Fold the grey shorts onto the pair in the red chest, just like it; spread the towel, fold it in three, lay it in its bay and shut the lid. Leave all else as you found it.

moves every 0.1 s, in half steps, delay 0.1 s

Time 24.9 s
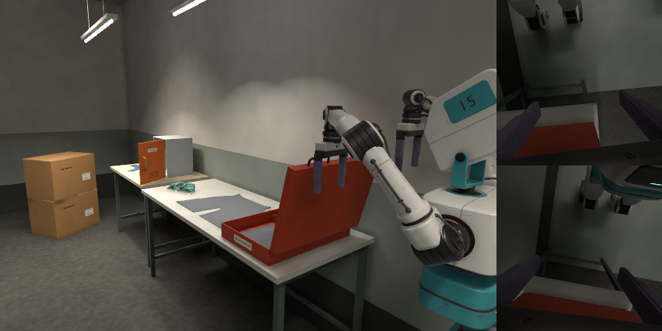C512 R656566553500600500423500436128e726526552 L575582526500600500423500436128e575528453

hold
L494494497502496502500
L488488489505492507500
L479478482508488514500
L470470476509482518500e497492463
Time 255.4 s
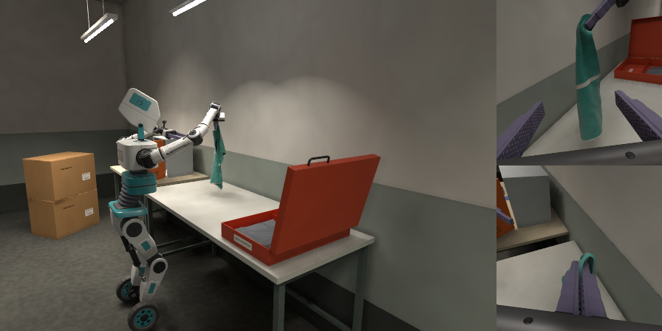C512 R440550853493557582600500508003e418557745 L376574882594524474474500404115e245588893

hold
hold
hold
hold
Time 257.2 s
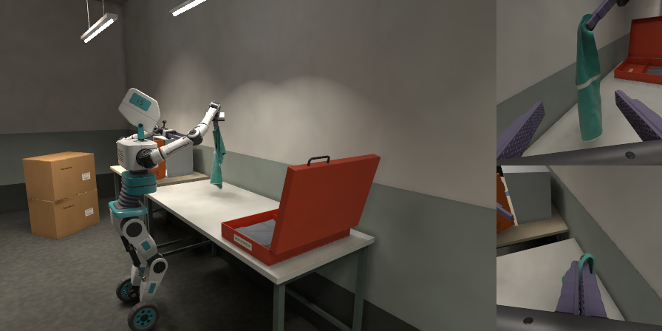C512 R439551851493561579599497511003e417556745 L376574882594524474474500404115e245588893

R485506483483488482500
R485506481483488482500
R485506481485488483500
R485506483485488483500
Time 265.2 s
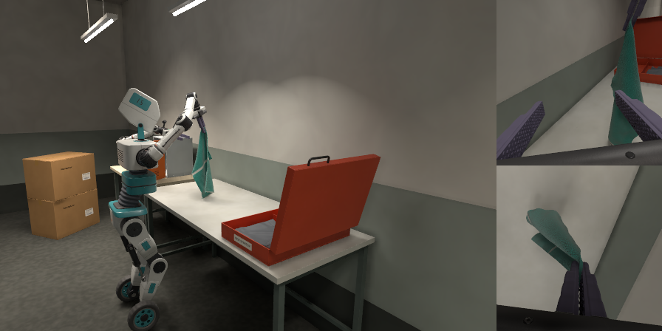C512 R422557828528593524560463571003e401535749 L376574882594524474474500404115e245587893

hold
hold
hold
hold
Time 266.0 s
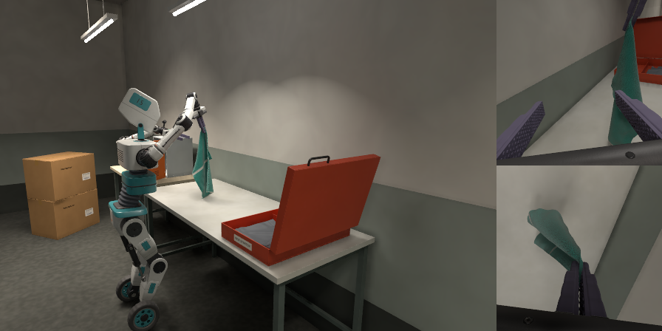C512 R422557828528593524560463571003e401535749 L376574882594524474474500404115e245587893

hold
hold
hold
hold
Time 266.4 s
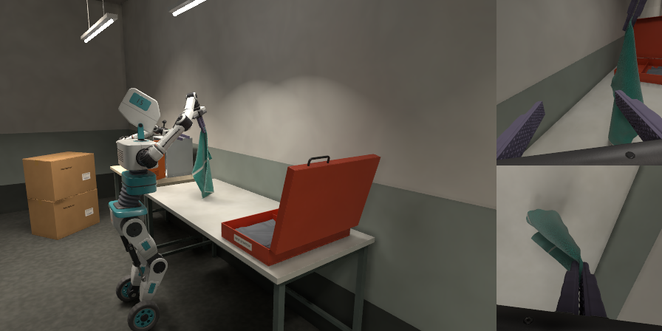C512 R422557828528593524560463571003e401535749 L376574882594524474474500404115e245587893

hold
hold
hold
hold
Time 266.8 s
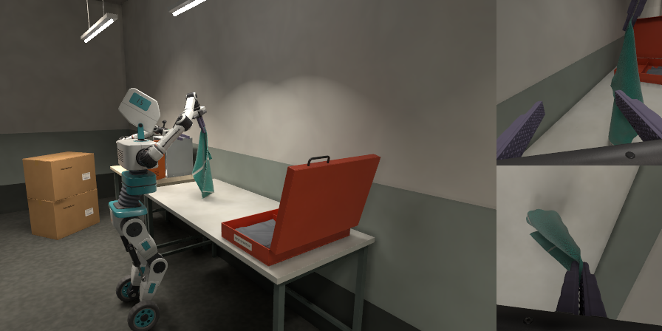C512 R422557828528593524560463571003e401535749 L376574882594524474474500404115e245587893

hold
hold
hold
hold
hold
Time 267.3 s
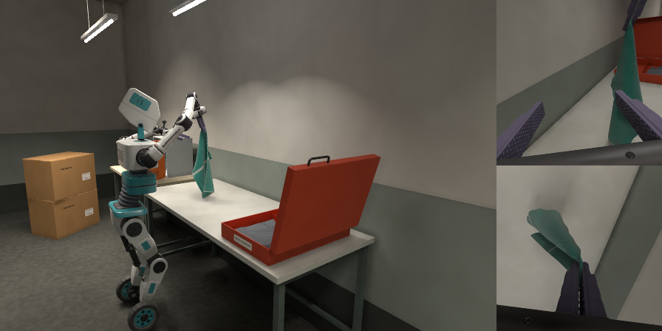C512 R422557828528593524560463571003e401535749 L376574882594524474474500404115e245587893

hold
hold
hold
hold
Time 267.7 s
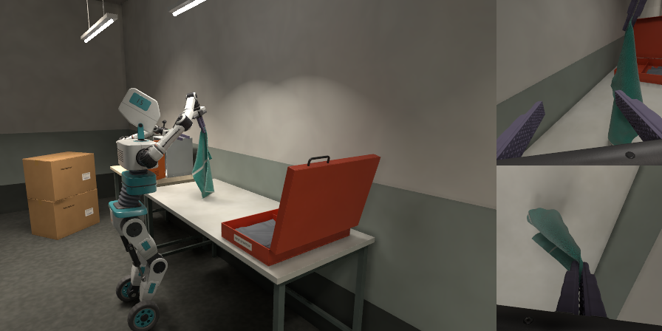C512 R422557828528593524560463571003e401535749 L376574882594524474474500404115e245587893

hold
hold
hold
hold
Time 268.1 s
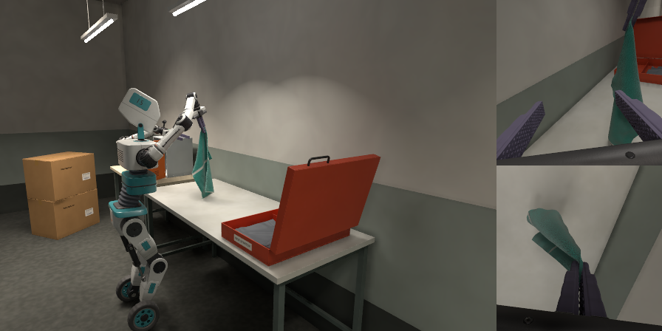C512 R422557828528593524560463571003e401535749 L376574882594524474474500404115e245587893

hold
hold
hold
hold
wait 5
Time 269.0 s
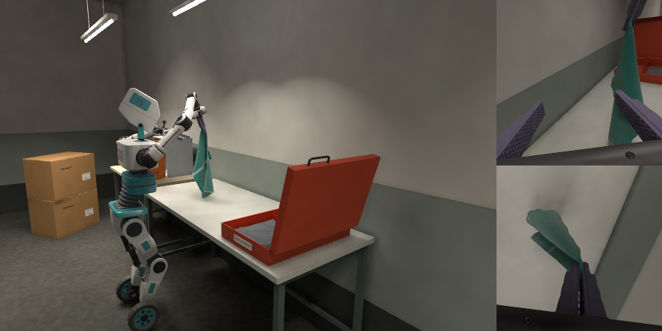C512 R422557828528593524560463571003e401535749 L376574882594524474474500404115e245587893

hold
hold
hold
hold
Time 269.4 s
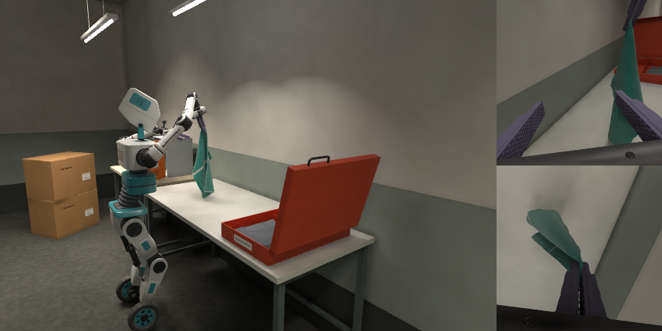C512 R422557828528593524560463571003e401535749 L376574882594524474474500404115e245587893

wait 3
R498500498500492498500 L501504496500502500500
R497500495500484498500 L501510494500504500495
R497500493500478500500 L500516490500506500500
R495500493500472502500 L500518488498506498492
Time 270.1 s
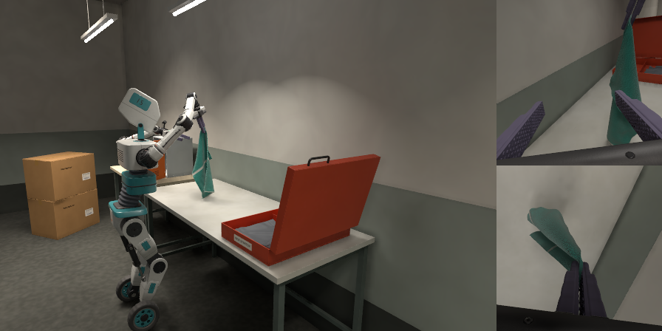C512 R421557827526592527552463577003e403536746 L376576881593524472471500404110e244588893

R493500495500470500500 L501518486498506498500
R493500495500472500500 L501518484498506498497
R495498493500472500500 L501520486498508498500
R495500493500470500500 L500520488498508500500
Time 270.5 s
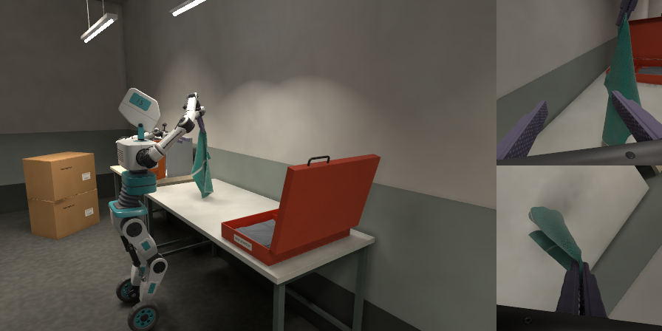C512 R420557826520593532533463587003e406538743 L377580877592522467466500406104e244588893

R495500495500470500500 L500518488500506500500
R493500495500470500500 L501518484500506498494
R493500493500470500500 L501520486498508498500
R495500493498472500500 L501520486498508498500
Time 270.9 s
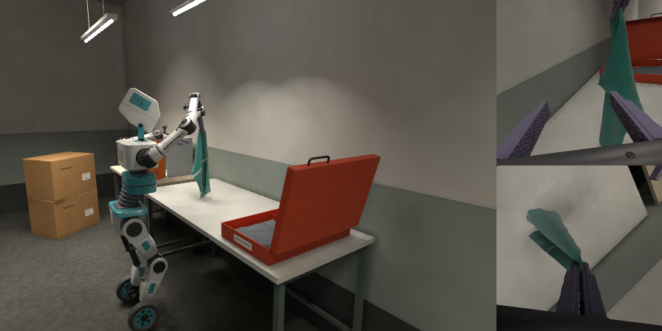C512 R419557824512592536512462592003e409541741 L377584874590520462461499408098e244588893

R495500495498472502500 L501518486500506498500
R493500495500470500500 L499520485498506498495
R493500495500470500500 L501520486498508498500
R493500495500470500500 L501518486500508500497
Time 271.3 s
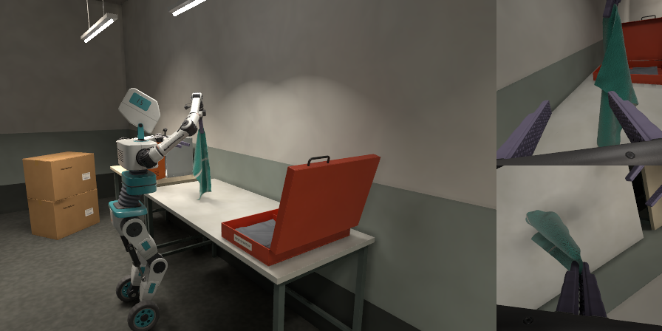C512 R417557823503593538491463592003e410543741 L377588871588518457456500410093e244589893

R495500495500470500500 L501520486500506500500
R495498495500472500500e499498496 L501520486498506498497
R495500495500472500500 L501518486498508498500
R495500493500470500500 L499518485498508498497
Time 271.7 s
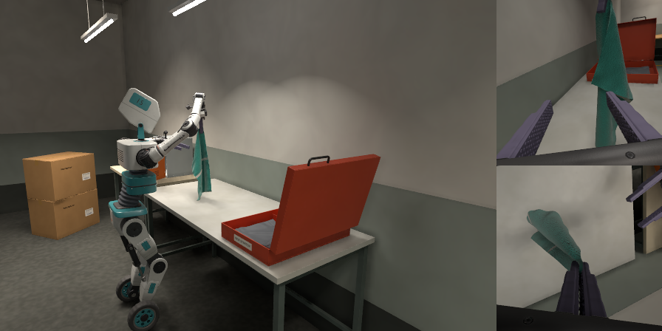C512 R416557822495593537471463588003e411543740 L377593868586517452451500413087e245589893

R495500493500470500500e497500504 L501520486500506498500
R495500495500472500500 L501520486500506500497
R495498495500472500500e495496505 L499518485498508500500
R493500495500470500500 L500518488498508498497
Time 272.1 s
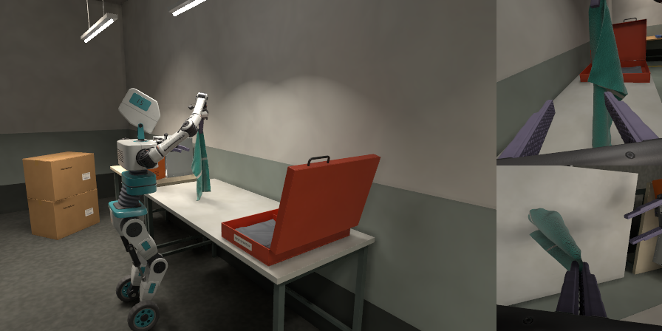C512 R415557820486593535452462579003e410543741 L377597865583516447447499415081e246589894

R495500495500470500500e494496509 L500520488500506498500
R494500497500472500500 L501518486500506498500
R494498497500478498500 L500514488498506498500
R498500498500484498500 L499510494498504500500
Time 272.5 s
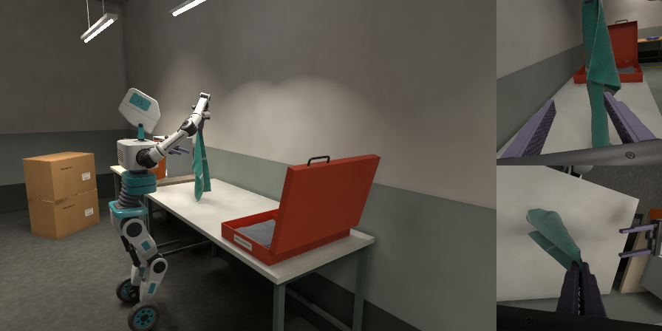C512 R414557820480593532437463568003e409543744 L377601862581514443442500418078e248590895

R498500498 L500506498
L500502498
hold
R500500500500498500500
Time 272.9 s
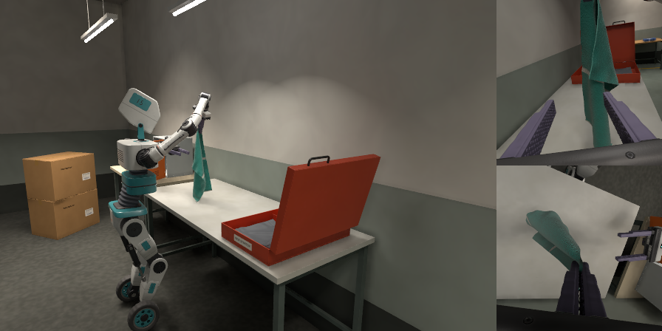C512 R413557819479593531434463566003e409543744 L377601861581514442442500419078e248590895

hold
hold
hold
hold
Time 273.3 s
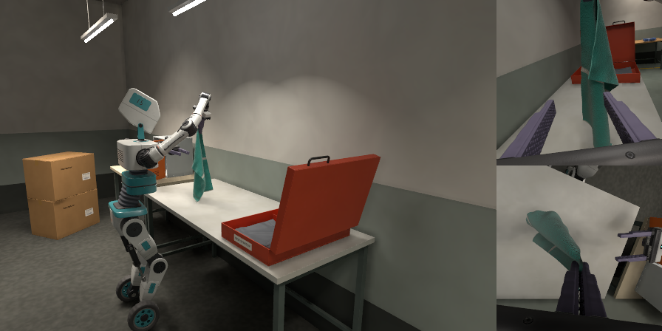C512 R413557819478593531434463565003e409543745 L377601861581514442442500419078e248590895

hold
hold
hold
hold
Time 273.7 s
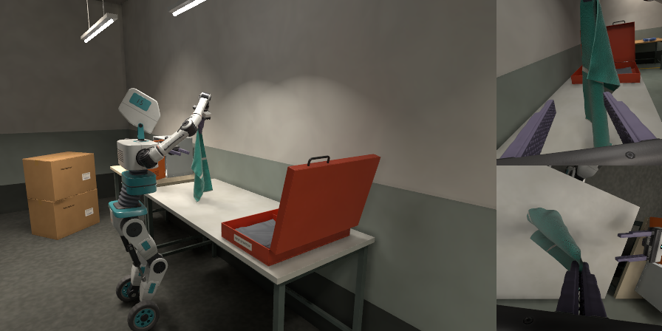C512 R414557819478593531434463565003e409543745 L377601862581514442442500419078e248590895

hold
hold
hold
hold
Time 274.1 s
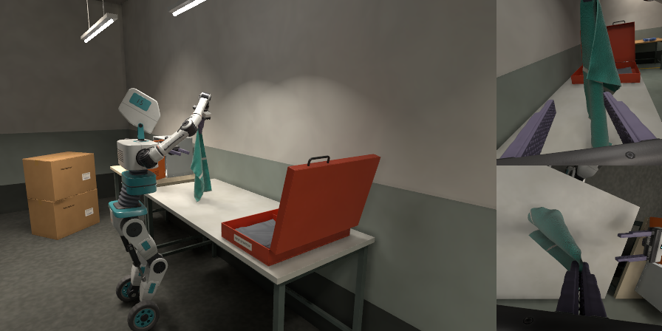C512 R414557819478593531434463565003e409543745 L377601862581514443442500419078e248590895

hold
hold
hold
hold
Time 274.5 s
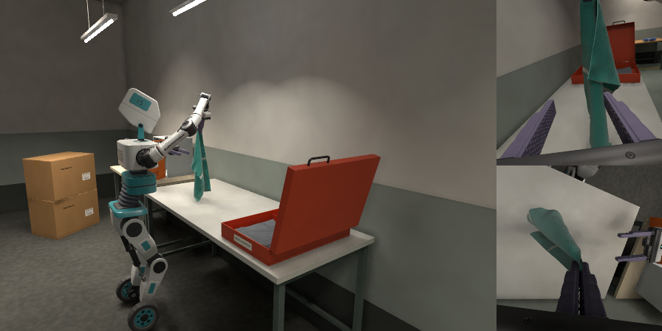C512 R414557819478593531434463565003e409543745 L377601862581514443442500419078e248590895

hold
hold
hold
hold
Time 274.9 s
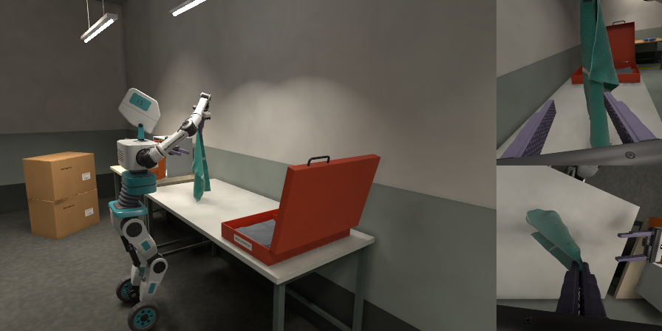C512 R414557819478593531434463565003e409543745 L377601862581514443442500419078e248590895

hold
hold
hold
hold
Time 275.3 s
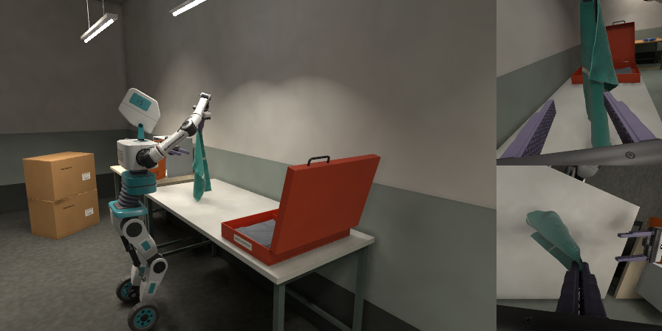C512 R414557819478593531434463565003e409543745 L377601862581514442442500419078e248590895

hold
hold
hold
hold
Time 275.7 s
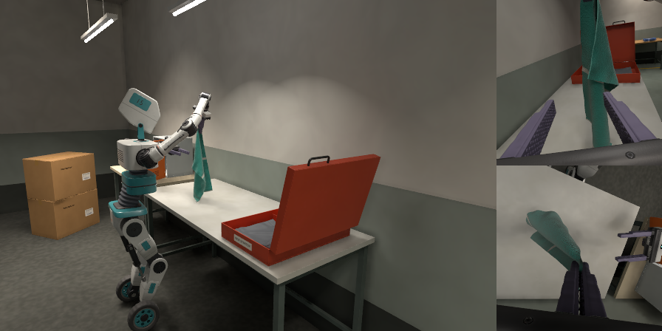C512 R414557819478593531434463565003e409543745 L377601862581514442442500419078e248590895

hold
hold
hold
hold
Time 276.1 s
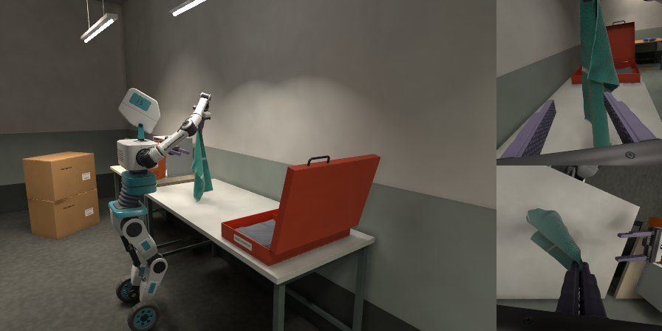C512 R414557819478593531434463565003e409543745 L377601862581514442442500419078e248590895

hold
hold
hold
hold
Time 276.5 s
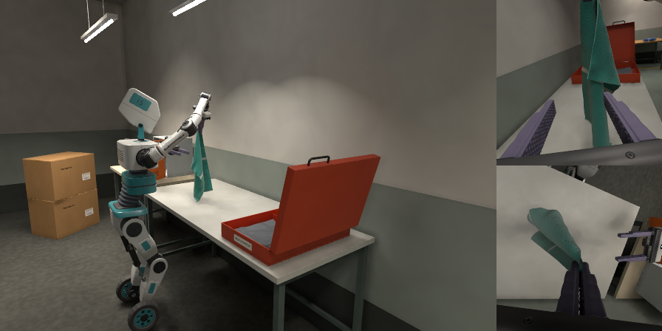C512 R414557819478593531434463565003e409543745 L377601862581514442442500419078e248590895

hold
hold
hold
hold
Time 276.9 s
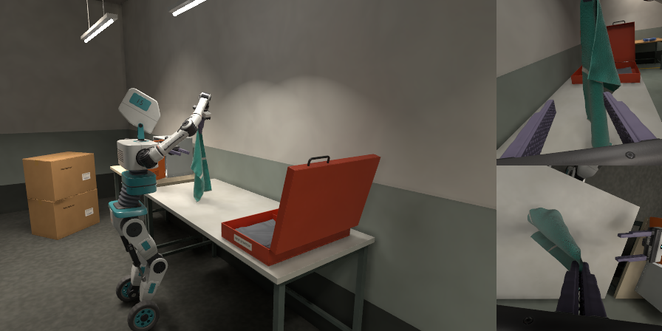C512 R414557819478593531434463565003e409543745 L377601862581514442442500419078e248590895

hold
hold
hold
hold
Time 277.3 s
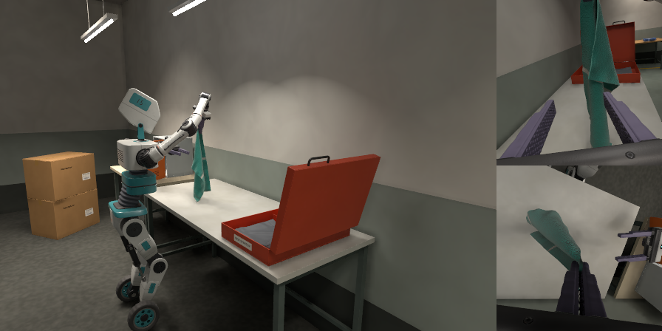C512 R414557819478593531434463565003e409543745 L377601862581514443442500419078e248590895

hold
hold
hold
hold
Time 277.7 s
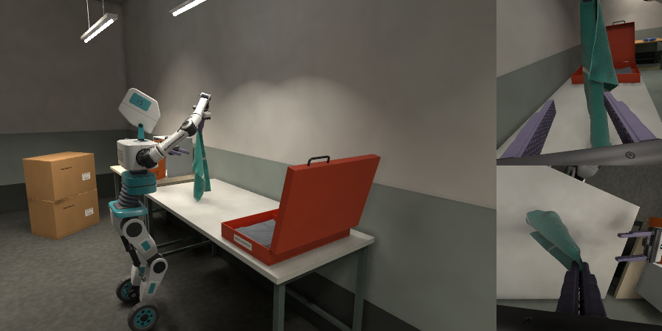C512 R414557819478593531434463565003e409543745 L377601862581514442442500419078e248590895

hold
hold
hold
hold
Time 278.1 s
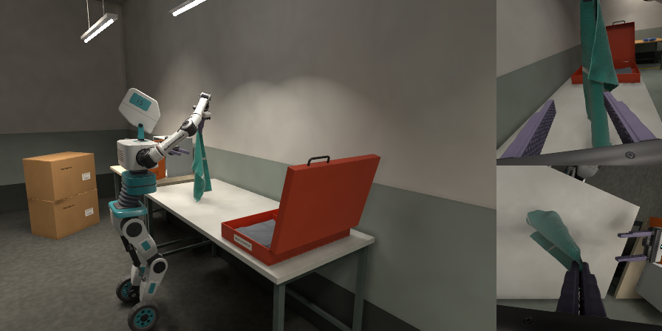C512 R414557819478593531434463565003e409543745 L377601862581514442442500419078e248590895

hold
hold
hold
hold
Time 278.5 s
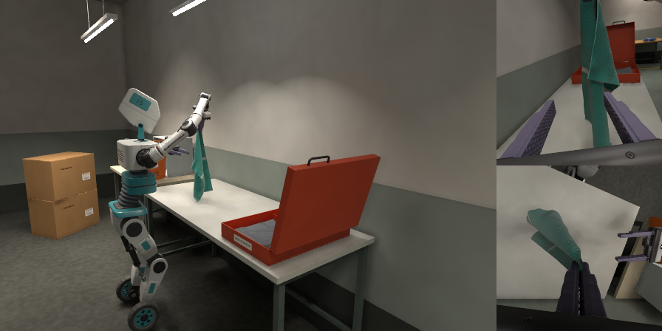C512 R414557819478593531434463565003e409543745 L377601862581514443442500419078e248590895

hold
hold
hold
hold
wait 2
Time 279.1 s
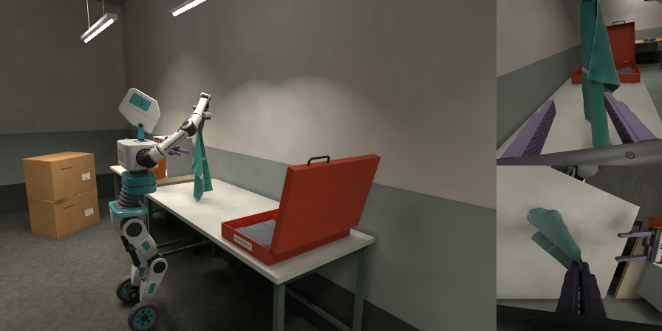C512 R414557819478593531434463565003e409543745 L377601862581514443442500419078e248590895

hold
hold
hold
hold
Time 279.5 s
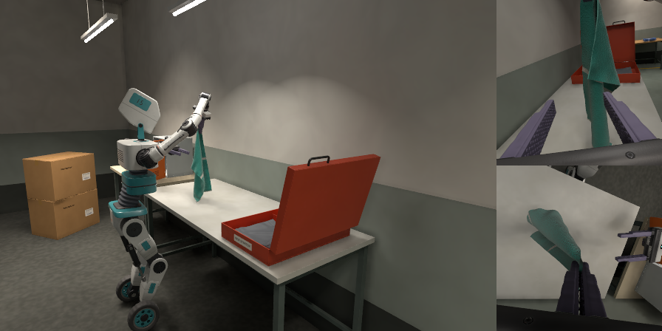C512 R414557819478593531434463565003e409543745 L377601862581514442442500419078e248590895

hold
hold
hold
hold
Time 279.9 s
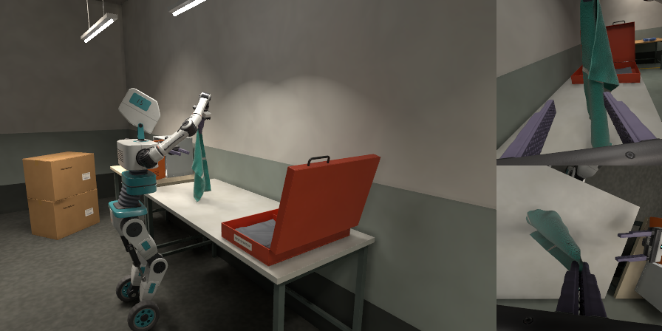C512 R414557819478593531434463565003e409543745 L377601862581514442442500419078e248590895

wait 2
L511502498500508500497
L521504496498516498500
R502500500e500498500 L532506494496522497500e566496527
Re496494497 L538506491496526497500
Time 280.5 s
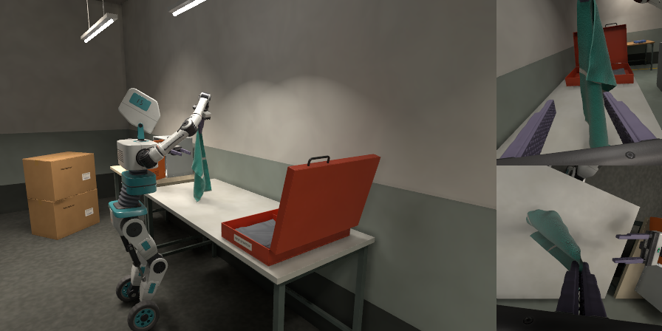C512 R414557819478593531434463565003e409543744 L381602861574512434433499426078e257590899

L541504490497528495500
L537506487495530495490
L536504484495530495500
L534502482497528495500
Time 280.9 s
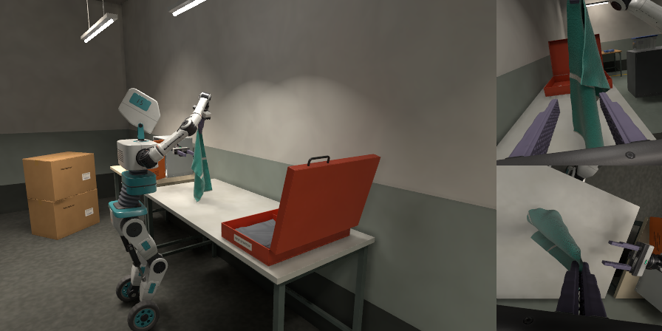C512 R414557819479593531434463565003e409542744 L390603858557507418418500443065e278591904

L530502479496528497500
L529502479496528497496
L529502479494528499500
L529502477494530499500e598506480
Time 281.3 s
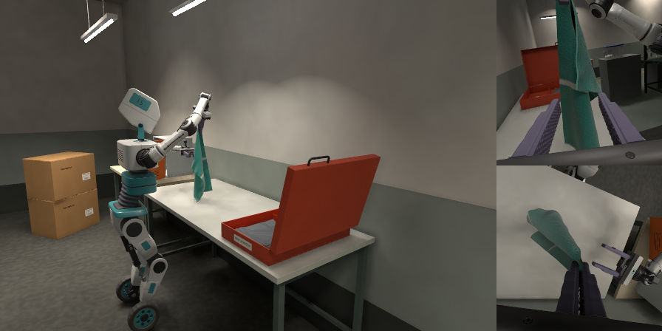C512 R414557819479593531434463565003e409542744 L397604853537504407407500463061e298593903

L527502477494530499500e599504472
L525502474494528499496
L523502474494528499500
L523500474496528497500
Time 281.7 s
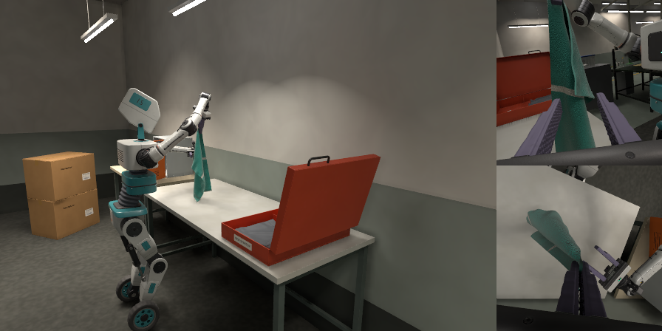C512 R414557819478593531434463565003e409542744 L402604848514499401401500486057e321595895

L519500477496522499500
L512500482496516499500
L505500493498508500500
hold
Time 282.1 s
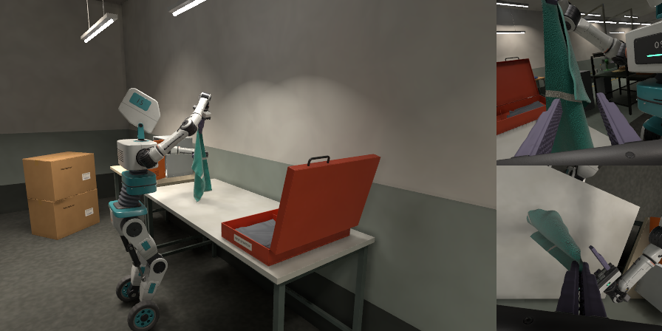C512 R414557819478593531434463565003e409542744 L405604844501496400400500499057e335597886

hold
hold
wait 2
L500498500
hold
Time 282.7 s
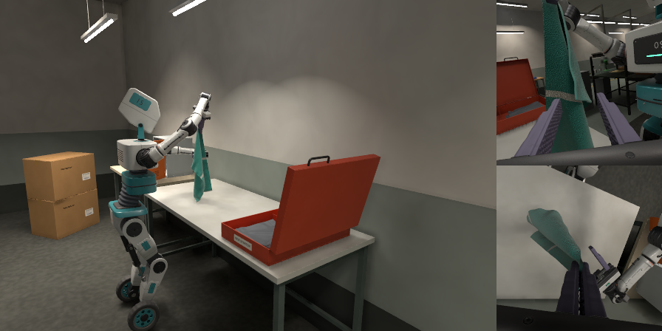C512 R414557819478593531434463565003e409542744 L405604844501497400400500499057e334597886

hold
hold
L499500494500502500494
L501500486500502500486
L501500476500504500500
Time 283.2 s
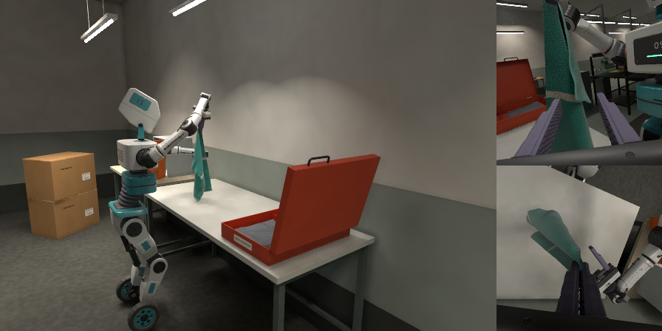C512 R414557819478593531434463565003e409542744 L405604843500497400400500500057e335597886

L501500474500504500477
L501500472500504500500
L499500471500504500496
L501500476
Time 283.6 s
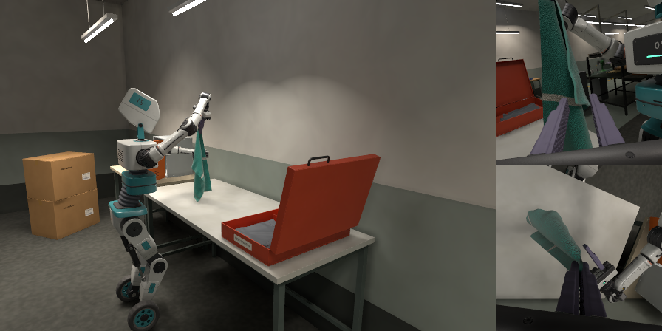C512 R414557819478593531434463565003e409542744 L405604837497497400400500503030e335597885

L501500484500502500500
hold
L500500498
hold
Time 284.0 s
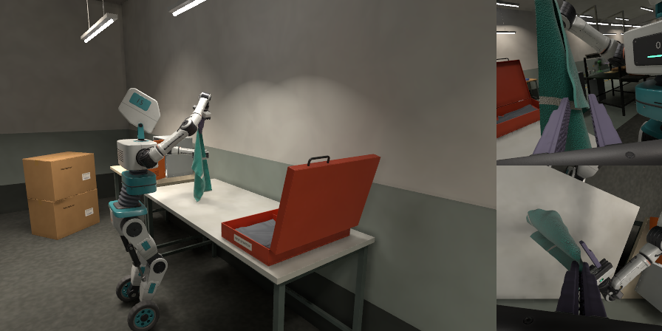C512 R414557819478593531434463565003e409542744 L405604834496496400400500504030e335597885

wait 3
L497500495500502500500
L496500489
L495500483500504500500
L492500478498504500500
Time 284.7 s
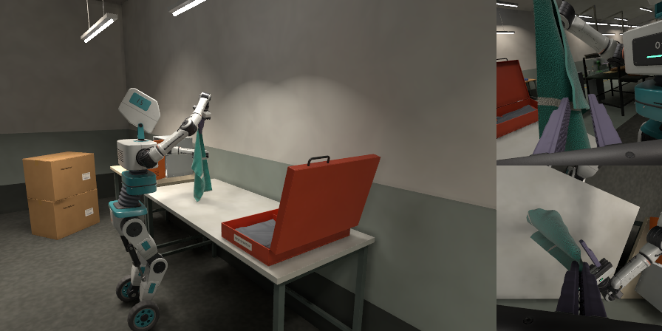C512 R414557819478593531434463565003e409542744 L405604833495496400400500505030e335597885

L492500476498504500500
L492498478500504500500
L492498476500504500500
L494500478498504500500
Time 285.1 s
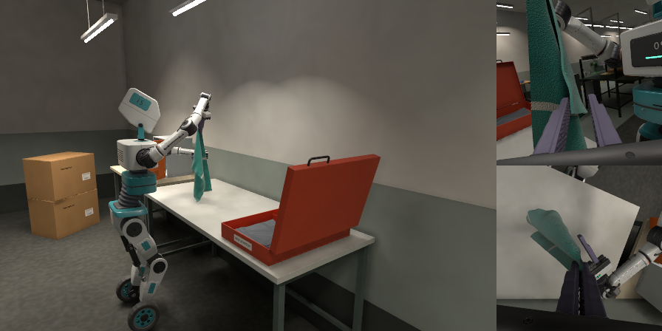C512 R414557819478593531434463565003e409542744 L403604828491496400400500509030e335598885

L495502483498504500500
L496500487
Le500492502
hold
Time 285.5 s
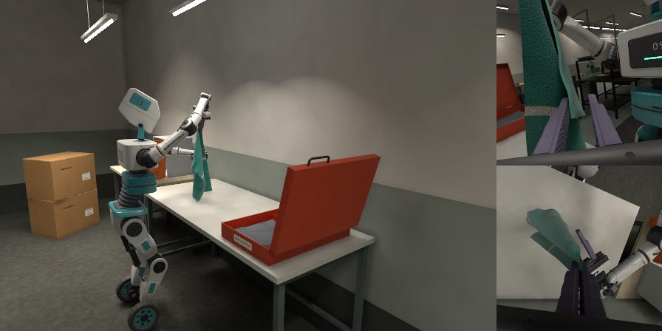C512 R414557819478593531434463565003e409542744 L402604824489495401401501511030e335597885

hold
L500500500
hold
hold
